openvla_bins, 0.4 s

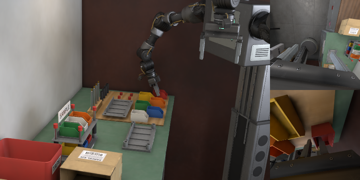R 153 22 2395, 36 90 24, 15 -32 94, 24. L 294 -113 1271, -4 94 33, -95 -14 29, 110. Base. Camera 840, 4 -94 -33

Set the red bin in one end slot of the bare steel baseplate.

128 128 128 128 128 128 0 128 128 128 128 128 128 255 128 128 128
